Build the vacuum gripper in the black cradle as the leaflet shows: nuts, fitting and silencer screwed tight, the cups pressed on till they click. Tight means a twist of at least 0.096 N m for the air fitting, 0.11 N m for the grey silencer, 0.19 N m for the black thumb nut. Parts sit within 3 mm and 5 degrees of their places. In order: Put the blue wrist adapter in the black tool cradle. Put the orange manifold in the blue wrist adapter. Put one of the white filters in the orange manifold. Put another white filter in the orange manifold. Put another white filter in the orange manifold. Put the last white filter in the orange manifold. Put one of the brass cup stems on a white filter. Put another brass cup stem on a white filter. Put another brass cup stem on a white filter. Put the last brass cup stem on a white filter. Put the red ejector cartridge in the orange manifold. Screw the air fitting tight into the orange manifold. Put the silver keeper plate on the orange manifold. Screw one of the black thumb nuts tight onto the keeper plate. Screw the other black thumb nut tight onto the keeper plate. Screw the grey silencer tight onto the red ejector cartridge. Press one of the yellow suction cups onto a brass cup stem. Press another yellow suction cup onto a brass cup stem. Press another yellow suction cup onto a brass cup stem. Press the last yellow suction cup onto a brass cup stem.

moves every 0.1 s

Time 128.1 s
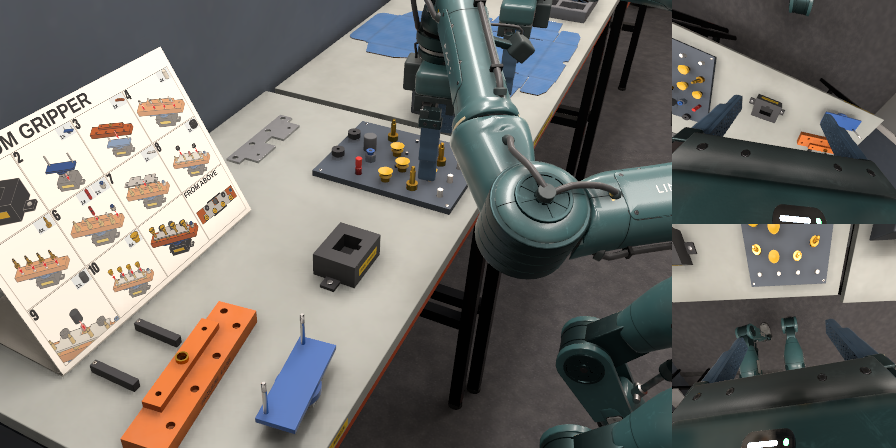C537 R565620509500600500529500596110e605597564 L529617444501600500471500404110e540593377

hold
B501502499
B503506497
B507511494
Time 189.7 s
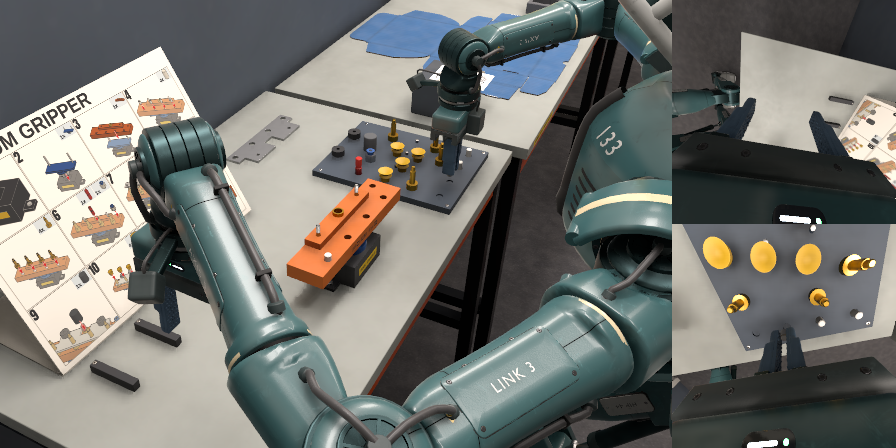C537 R546666513500600500546500589009e614606543 L463635379499600499412500548076e501602318

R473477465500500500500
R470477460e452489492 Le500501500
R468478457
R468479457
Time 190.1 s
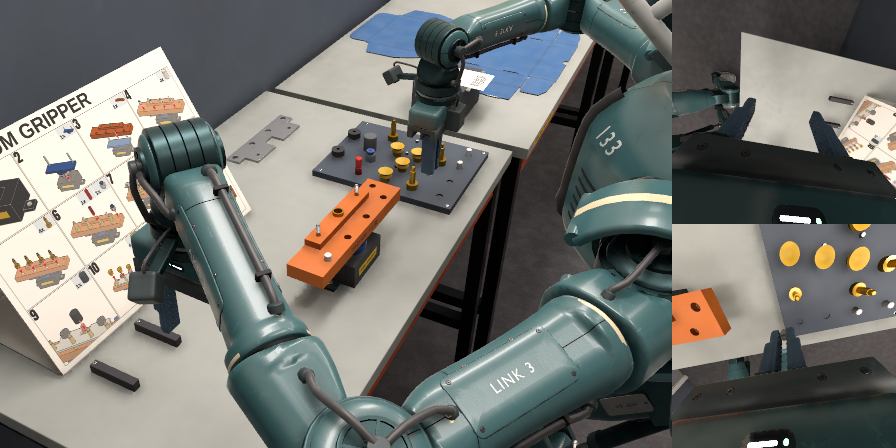C537 R534656497500600500546500589009e595602540 L463635379499600499412500548076e501602318

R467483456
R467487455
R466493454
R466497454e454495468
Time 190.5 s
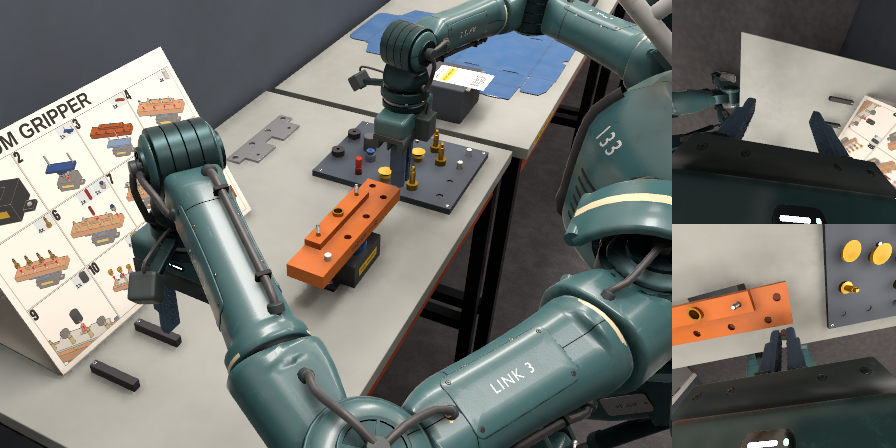C537 R520650479500600500546500589009e574599530 L463635379499600499412500548076e501602319

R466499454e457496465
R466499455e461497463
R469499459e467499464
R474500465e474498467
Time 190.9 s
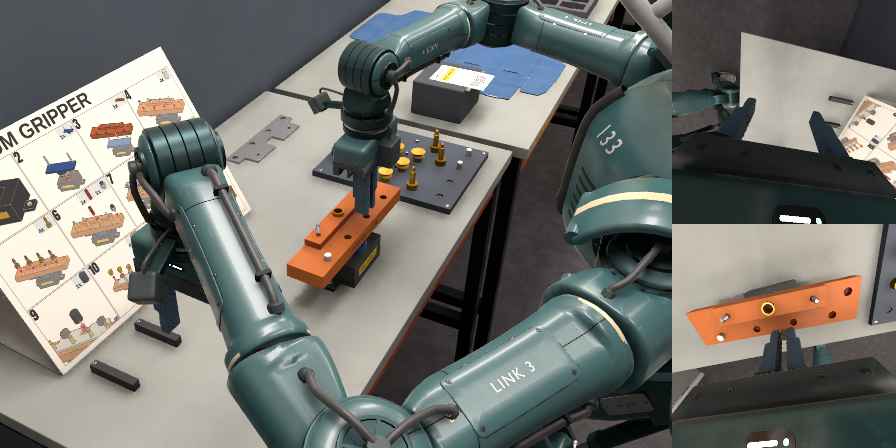C537 R506650460501600500546499589009e557598515 L463635379499600499412500548076e501602318

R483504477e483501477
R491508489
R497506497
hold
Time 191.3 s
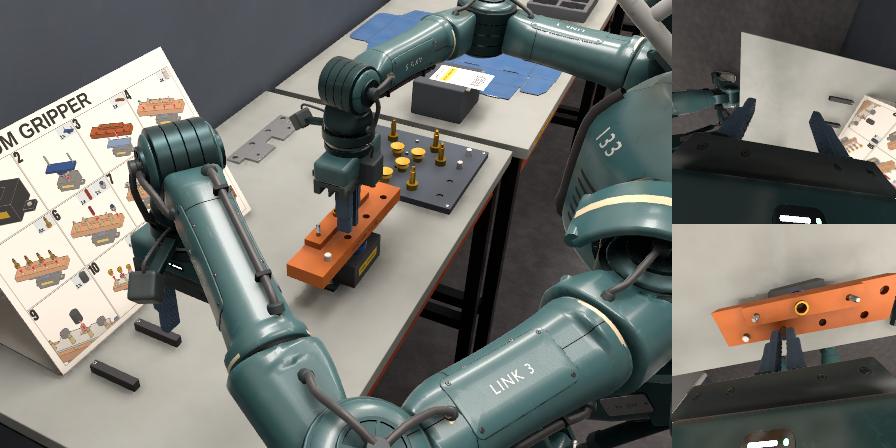C537 R501652454500600500546500589009e552599508 L463635379499600499412500548076e501602319

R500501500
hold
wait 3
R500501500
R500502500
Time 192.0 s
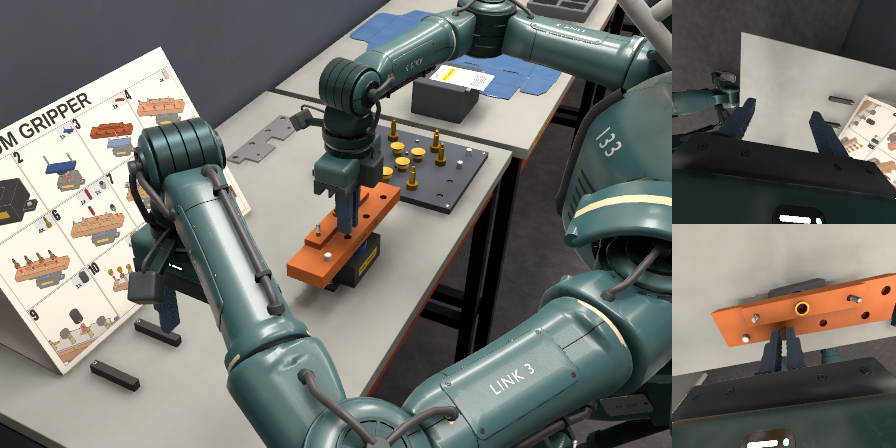C537 R501652454500600500546500589009e552599508 L463635379499600499412500548076e501602319

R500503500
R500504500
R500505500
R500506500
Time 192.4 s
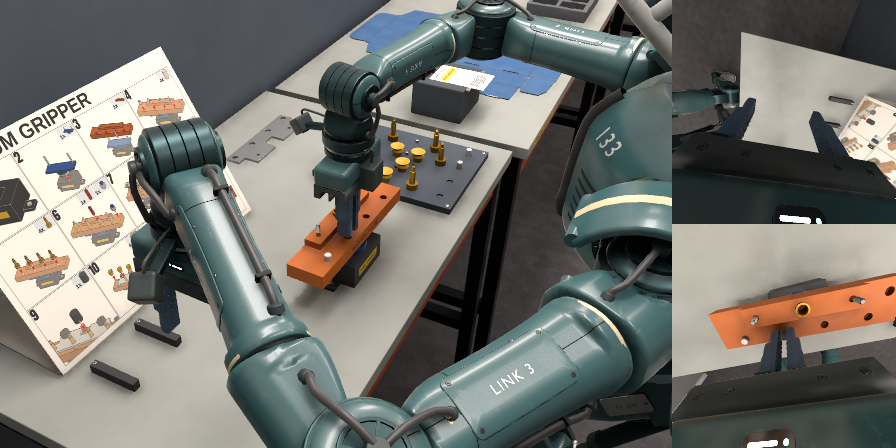C537 R501654454500600500546500589009e552600508 L463635379499600499412500548076e501602319

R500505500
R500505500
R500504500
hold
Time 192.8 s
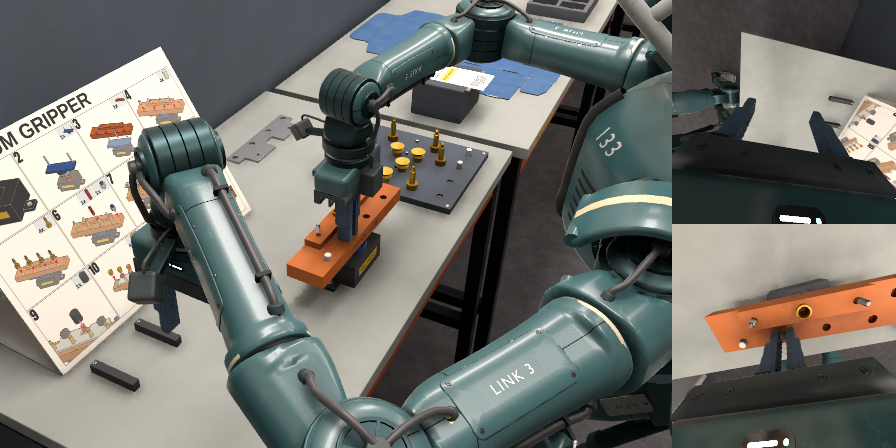C537 R501656454500600500546500589009e552601508 L463635379499600499412500548076e501602319

hold
R500501500500500500509
hold
hold
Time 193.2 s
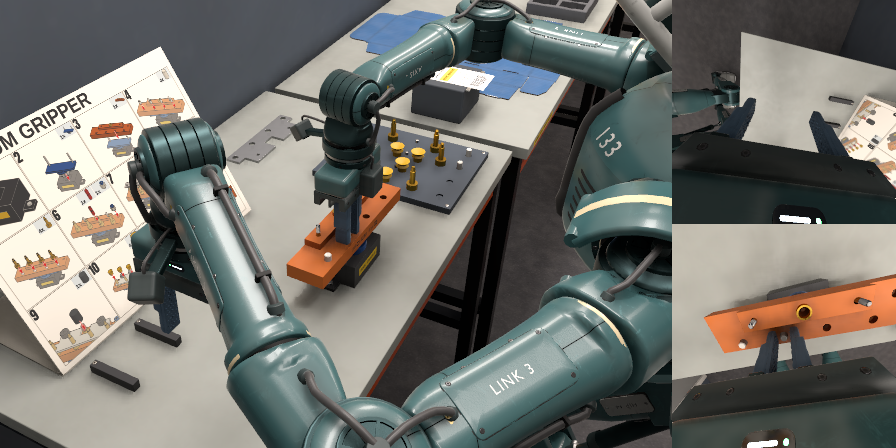C537 R501656454500600500546500589018e552601508 L463635379499600499412500548076e501602319

hold
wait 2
R501493501
R502486503
R509486513
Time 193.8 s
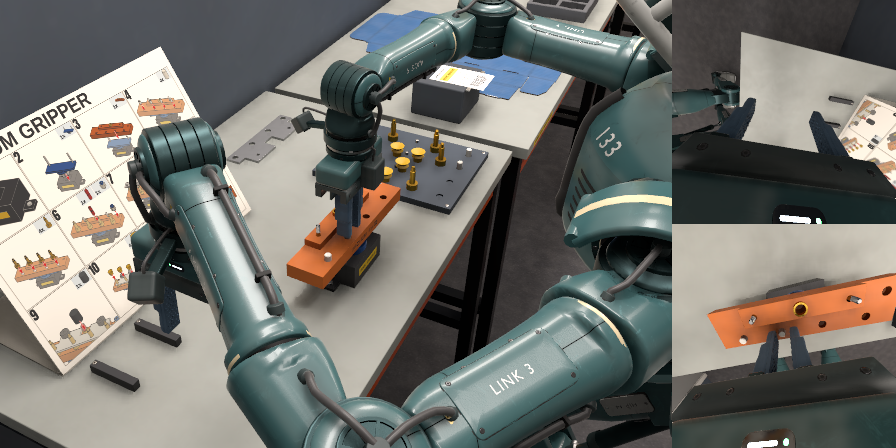C537 R502652455500600500546500589018e553599509 L463635379499600499412500548076e501602319

R517492524500500500506
R525499535
R530502542
R532504546
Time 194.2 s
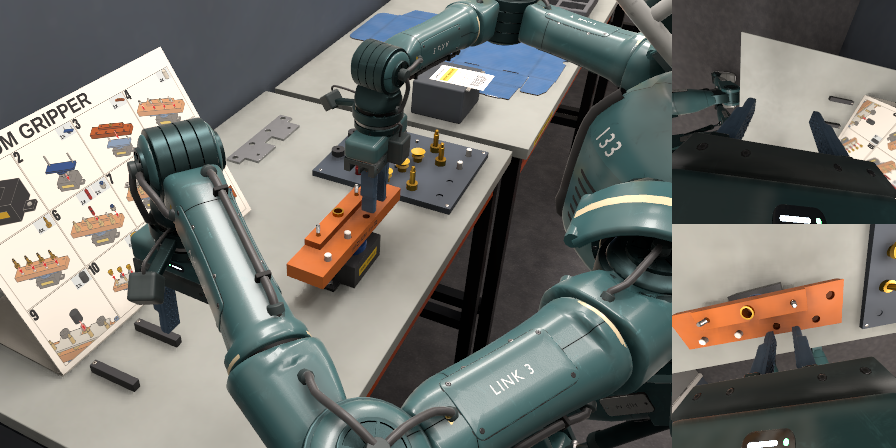C537 R513652470499600500546500589024e563599521 L463635379499600499412500548076e501602319

R532504546
R532504546
R533504546
R533505546
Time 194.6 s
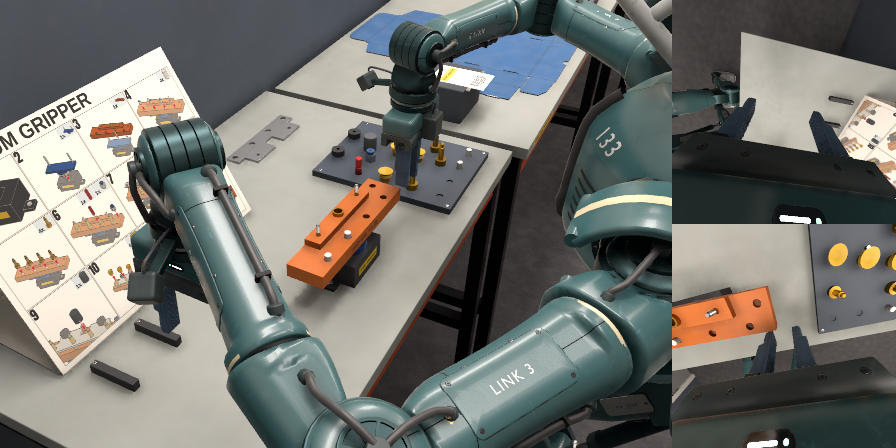C537 R527653489499600500546501589024e582601535 L463635379499600499412500548076e501602319

R532505546e550502520
R532506545e551501516
R533506545e552501512
R533507545
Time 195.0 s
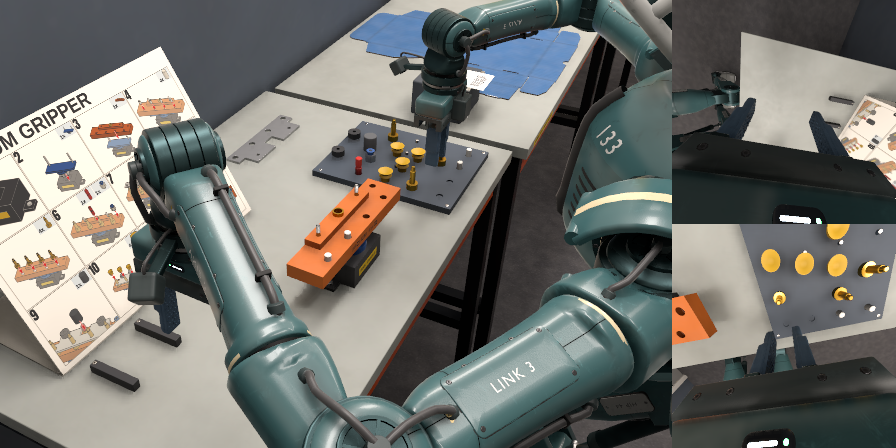C537 R541656508499600500546501589024e604602542 L463635379499600499412500548076e501602318

R532506545
R529506542
R525505536
R517506524
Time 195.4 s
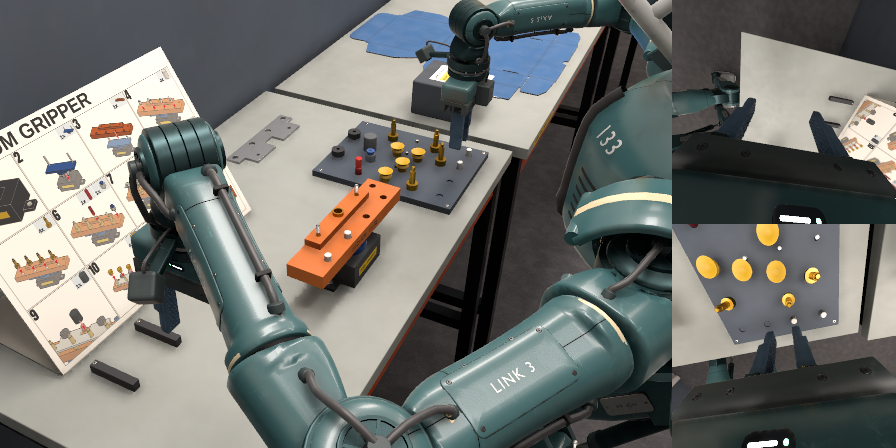C537 R552658524499600500546501589024e623603543 L463635379499600499412500548076e501602318

R510507513
R504505505
R501502502
hold
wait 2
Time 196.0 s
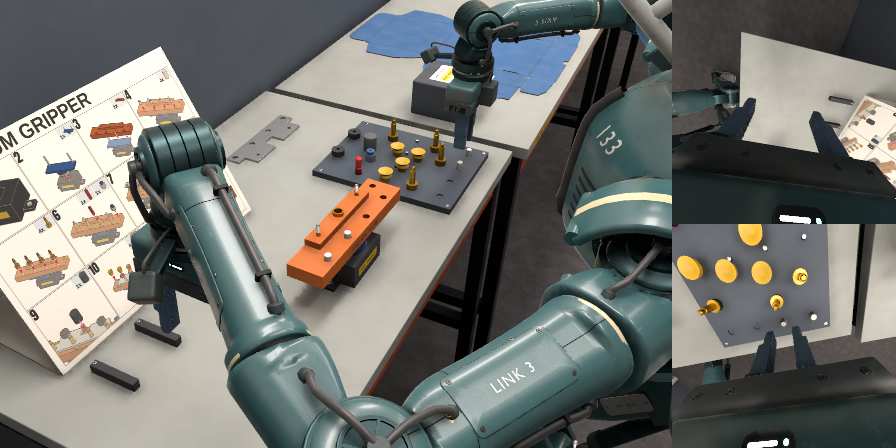C537 R554660526500600500546500589024e627604543 L463635379499600499412500548076e501602318

hold
R499506500
R499513500
R500521500
R501524500
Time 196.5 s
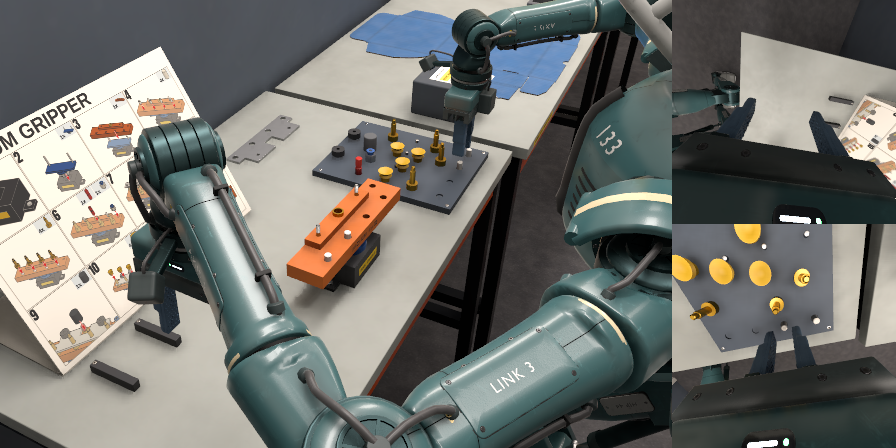C537 R554665526500600500546500589024e626605543 L463635379499600499412500548076e501602318

R500521500
R500514500
R500507500
hold
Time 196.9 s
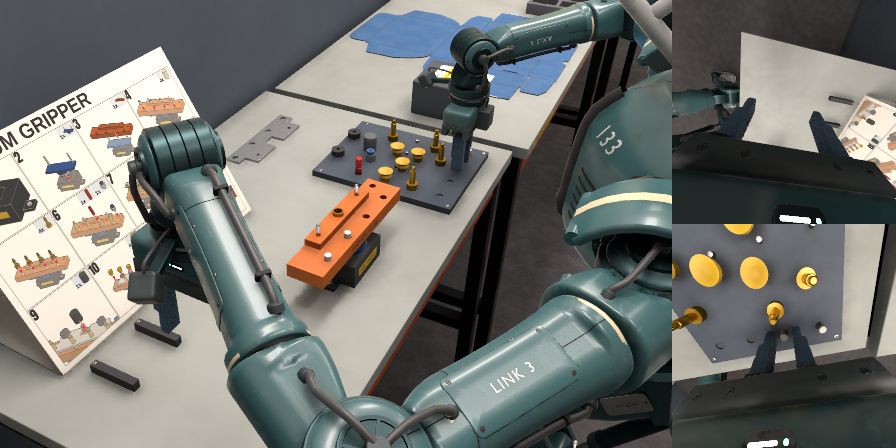C537 R554671526500600500546500589024e626607543 L463635379499600499412500548076e501602318

R500500500
R500500500500500500483
hold
hold
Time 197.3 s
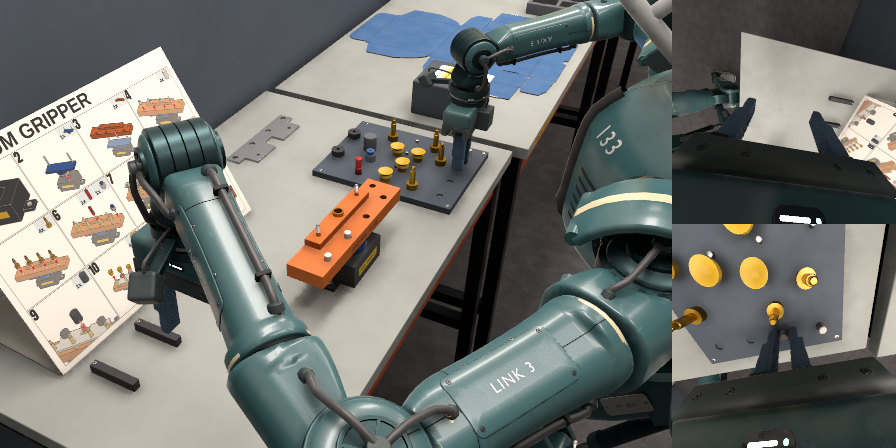C537 R554672526500600500546500589011e626607543 L463635379499600499412500548076e501602318

hold
hold
hold
R500492499500500500497
R498484497
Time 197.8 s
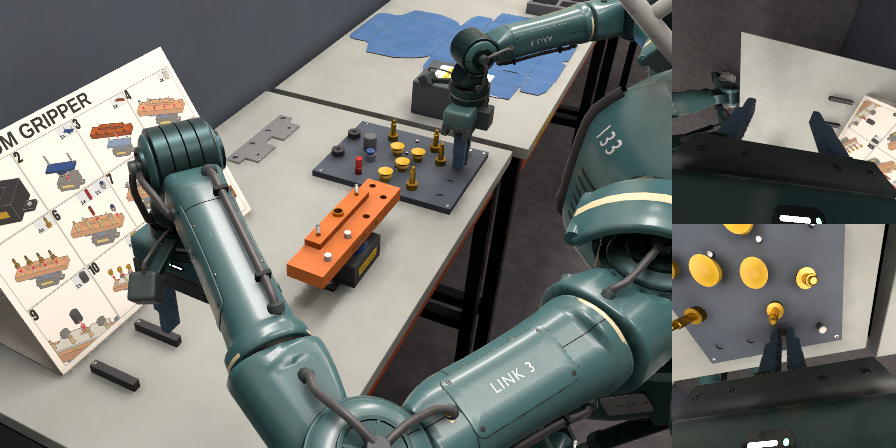C537 R554671526500600500546500589009e626607543 L463635379499600499412500548076e501602318

R490479488
R482480476e476492503
R474481465
R470483460
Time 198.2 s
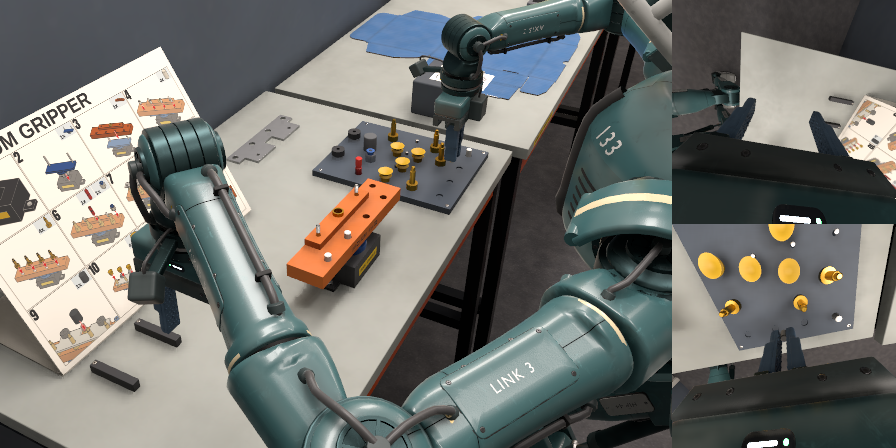C537 R547662518500600500546500589009e617604543 L463635379499600499412500548076e501602318

R468484457
R468484457
R468484456
R467484456
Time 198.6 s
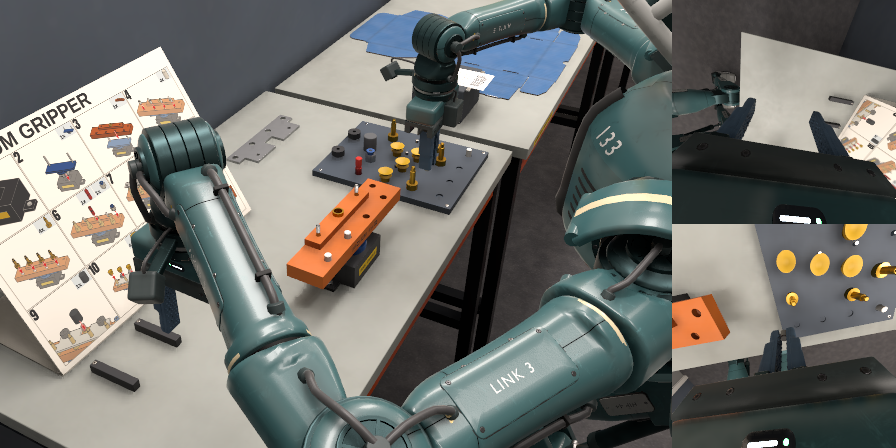C537 R534655500500600500546500589009e596602540 L463635379499600499412500548076e501602319

R467487456e449491480
R467489456e453491478
R467493456e452493472
R468496456
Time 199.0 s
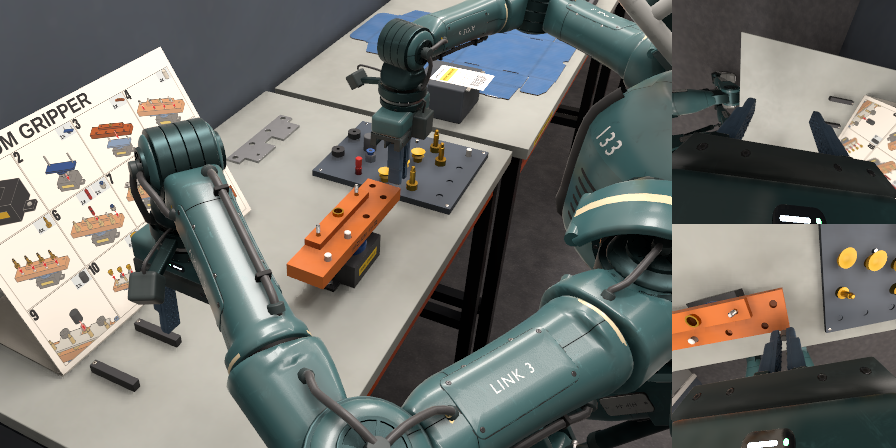C537 R519651481500600500546500589009e575599531 L463635379499600499412500548076e501602319

R471498460
R475499466
R484503478
R492507490
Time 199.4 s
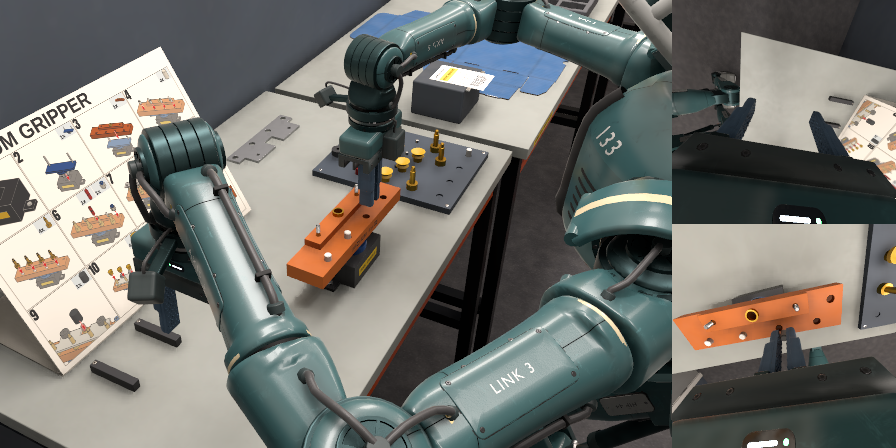C537 R509650467500600500546500589009e562598520 L463635379499600499412500548076e501602318

R498507497
R499503499
hold
hold
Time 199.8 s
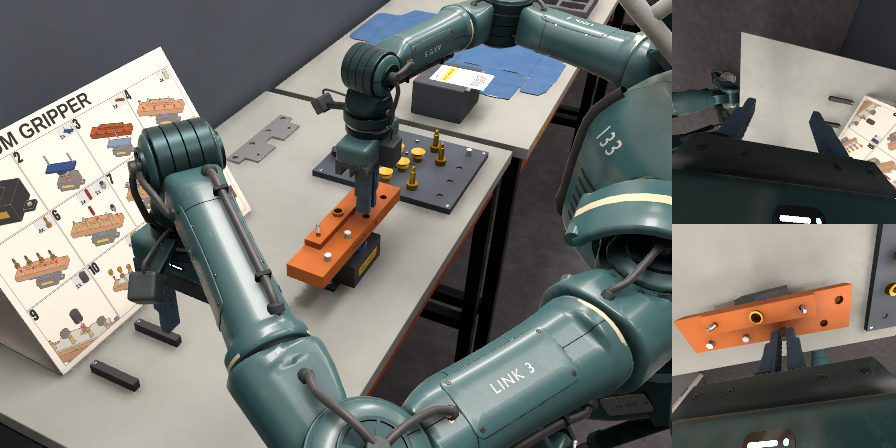C537 R508652466500600500546500589009e561599519 L463635379499600499412500548076e501602318

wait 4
R501502500
R501503500
R500504500
R500505500
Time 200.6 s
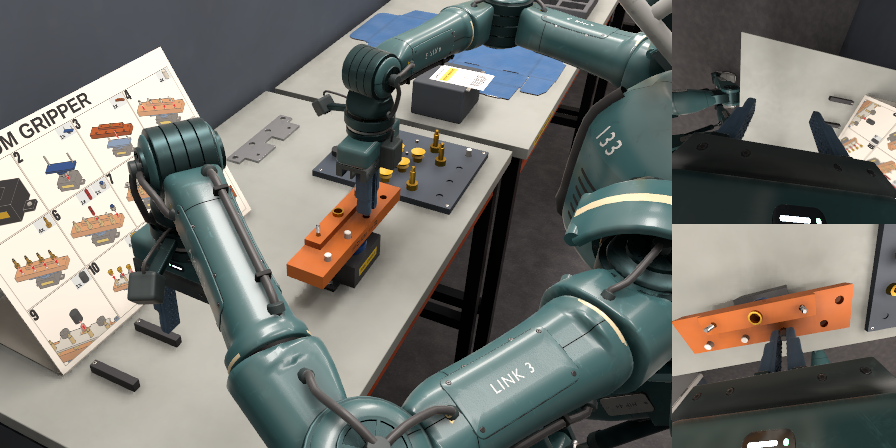C537 R509653466500600500546500589009e561600519 L463635379499600499412500548076e501602318

R500505500
R500505500
R500505500
R500505500
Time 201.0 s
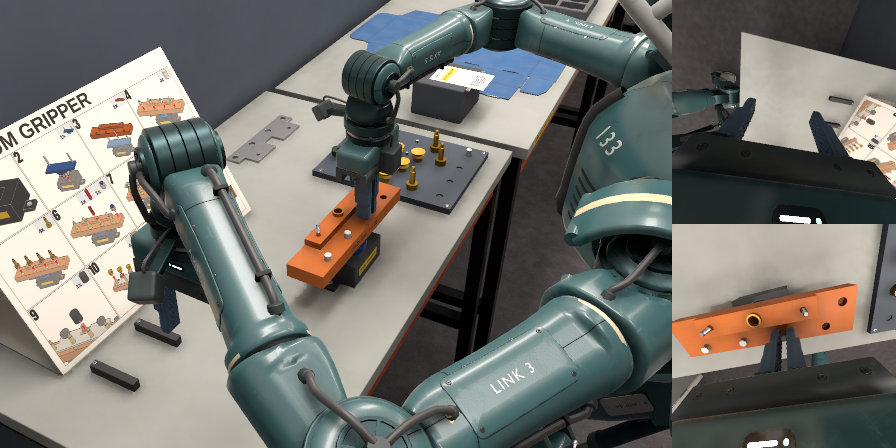C537 R509655466500600500546500589009e561601519 L463635379499600499412500548076e501602318

hold
hold
hold
R500500500500500500509
hold
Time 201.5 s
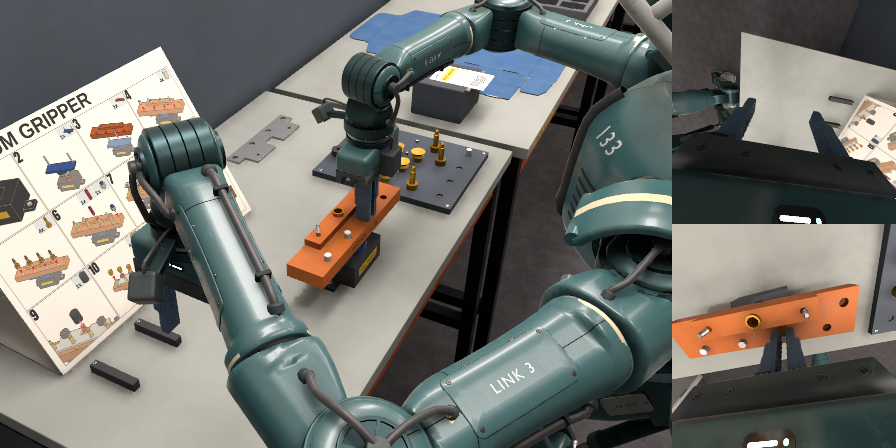C537 R509656466500600500546500589012e561601519 L463635379499600499412500548076e501602318

hold
hold
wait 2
R500492500
R501485502
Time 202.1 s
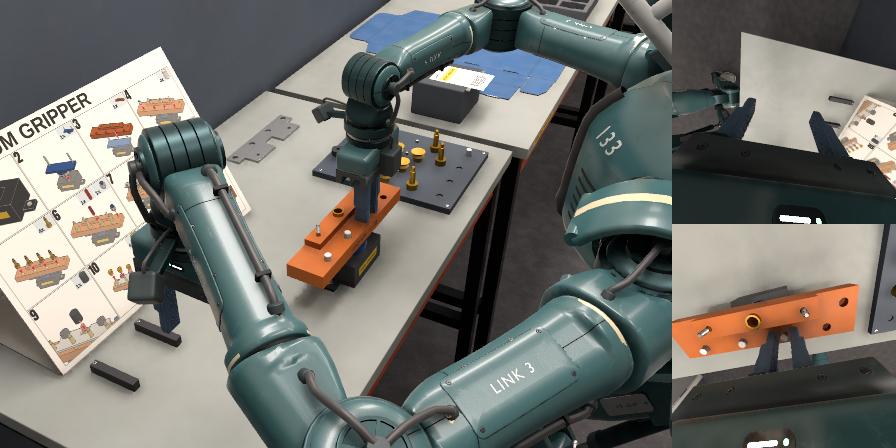C537 R509655466500600500546500589018e561601519 L463635379499600499412500548076e501602318

R505486508
R511492516500500500506
R520499528
R527503539
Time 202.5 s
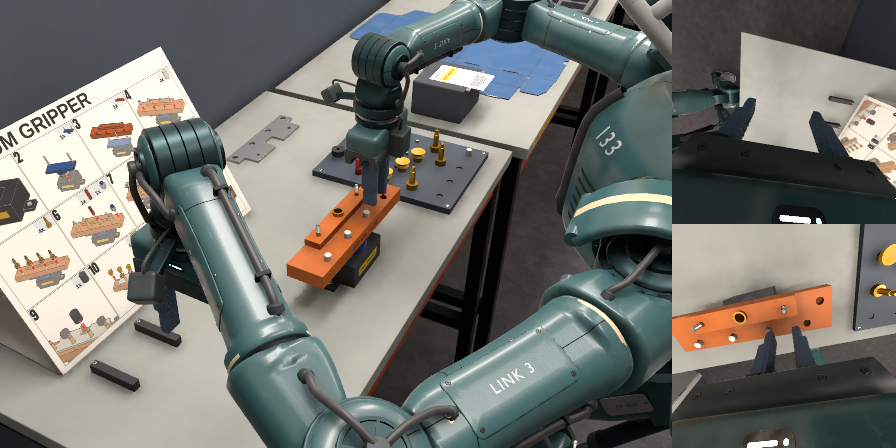C537 R513651473500600500546500589024e567599525 L463635379499600499412500548076e501602318

R532505545
R533505546
R533505546
R532506547e551500521
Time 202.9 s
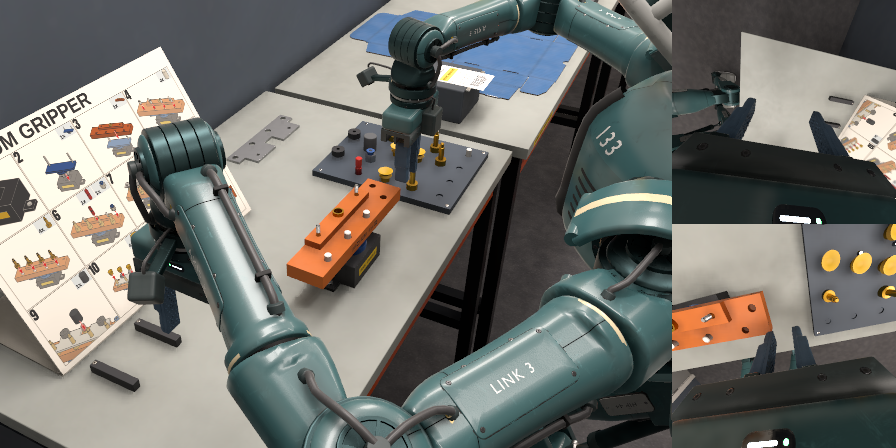C537 R527653492499600500546501589024e586601537 L463635379499600499412500548076e501602318

R533506547
R533505547
R533505547
R532506547
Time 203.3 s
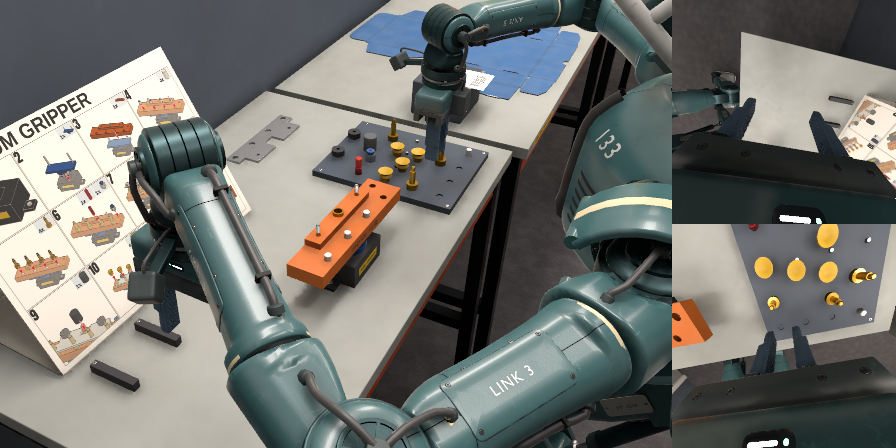C537 R541655511499600500546501589024e609602543 L463635379499600499412500548076e501603319

R532505546
R532505545
R530505542e540499496
R526505537
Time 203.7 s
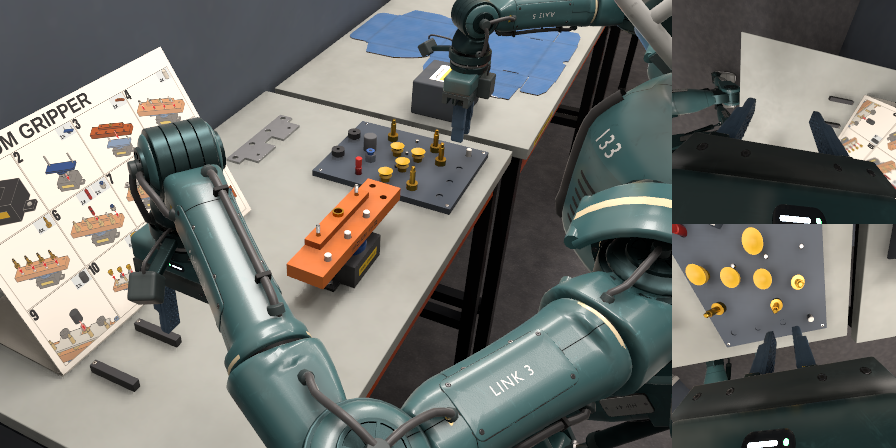C537 R554658530499600499546501589024e628603543 L463635379499600499412500548076e501602319

R518506526
R510507515
R504504506
hold
